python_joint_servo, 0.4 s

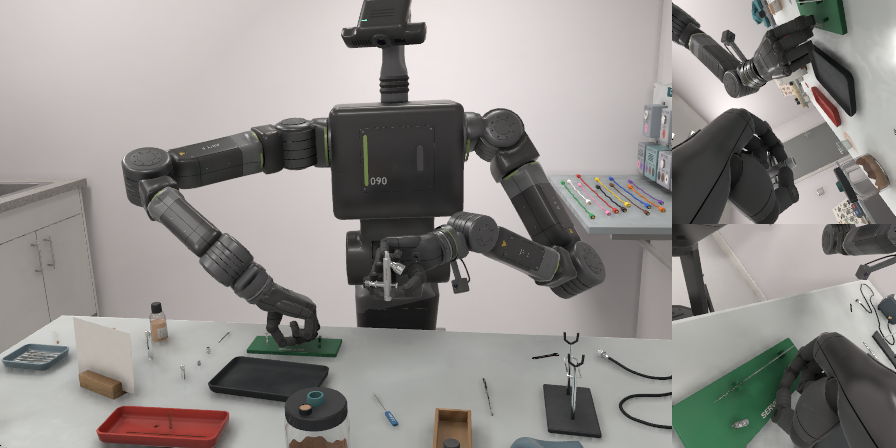R joints 80 61 -105 105 122 -55 -83, 338 -204 11, -2 6 -100, -31 95 6, 0, tips 18 39 106, 19 52 107, 7 44 69, -10 41 62, -21 40 56. L joints 27 25 -45 122 38 -39 -78, 446 -45 152, 91 -33 -24, 34 94 0, 0, tips 18 -35 106, 19 -54 108, 7 -45 63, -10 -43 56, -22 -42 51. Torso joints 369. Base. Camera 1378 -68 502, -97 -5 -24, -4 100 -4
right.servo_j([1.398, 1.068, -1.831, 1.840, 2.133, -0.959, -1.443])
right.gripper.move(0.000)
right.move_thumb(0.018, 0.039, 0.106)
right.move_index(0.019, 0.052, 0.107)
right.move_middle(0.007, 0.044, 0.069)
right.move_ring(-0.010, 0.041, 0.062)
right.move_little(-0.021, 0.040, 0.056)
left.servo_j([0.474, 0.441, -0.790, 2.124, 0.659, -0.679, -1.356])
left.gripper.move(0.000)
left.move_thumb(0.018, -0.035, 0.106)
left.move_index(0.019, -0.054, 0.108)
left.move_middle(0.007, -0.045, 0.063)
left.move_ring(-0.010, -0.043, 0.056)
left.move_little(-0.022, -0.042, 0.051)
torso.move(0.369)
base.move(0.000, 0.000, 0.000)

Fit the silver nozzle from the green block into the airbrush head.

right.servo_j([1.404, 1.070, -1.827, 1.845, 2.133, -0.964, -1.434])
right.gripper.move(0.001)
right.move_thumb(0.018, 0.040, 0.105)
right.move_index(0.019, 0.051, 0.107)
left.move_thumb(0.021, -0.055, 0.095)
left.move_index(0.024, -0.034, 0.090)
left.move_ring(-0.010, -0.042, 0.057)
